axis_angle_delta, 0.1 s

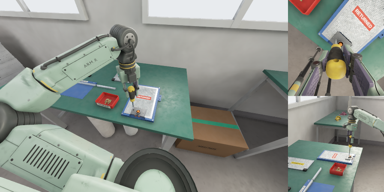R 555 160 187, 0 0 -100, 66 -75 1, 31. Base. Head 13 47. Camera 233 18 530, 67 16 -73, 23 -97 0

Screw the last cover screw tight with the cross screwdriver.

position: -0.1 0.3 -0.3; rotation: 0.02 0.00 -1.00 27.0; gripper: 2.2
base: 0.0 0.0 0.0
